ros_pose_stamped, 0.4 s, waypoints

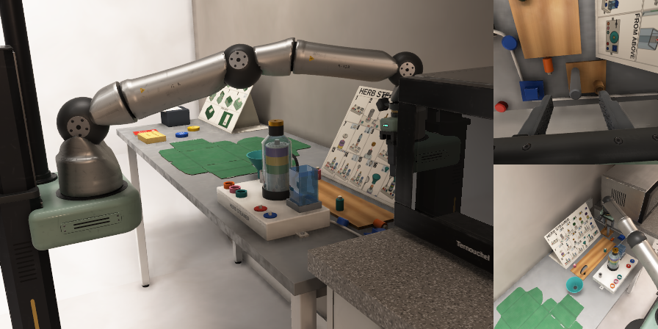R 685 -352 139, -1 -10 -99, 100 -1 0, 61. Base. Camera -117 -1217 491, 40 87 -28, 90 -43 -4
pose: {position: {x: 0.6849, y: -0.3523, z: 0.1395}, orientation: {x: 0.710, y: 0.703, z: -0.038, w: 0.034}}
gripper: {position: 0.0615}
base: {forward: 0.0000, left: 0.0000, turn_left: 0.000}

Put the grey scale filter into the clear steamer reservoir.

pose: {position: {x: 0.6842, y: -0.3567, z: 0.1061}, orientation: {x: 0.710, y: 0.703, z: -0.038, w: 0.034}}
gripper: {position: 0.0274}
base: {forward: 0.0000, left: -0.0001, turn_left: 0.000}
